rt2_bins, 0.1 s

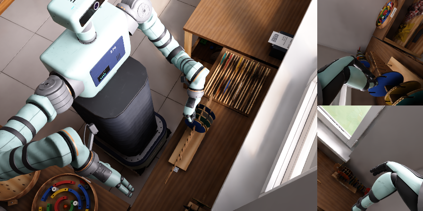R 430 -333 1279, 0 0 -100, 100 0 0, 81, tips 13 -10 103, 18 89 104, 3 90 105. L 445 50 945, 32 -6 -94, -10 99 -10, 0, tips 13 -32 105, 14 -45 106, 6 -37 59. Base. Camera 649 -350 2091, -28 30 -91, 81 58 -7

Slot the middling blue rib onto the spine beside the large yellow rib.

0 128 128 128 128 128 128 0 128 128 128 128 128 128 128 128 128 129 128 118 133 129 128 255 128 128 128 128 128 128 128 128 128 128 128 128
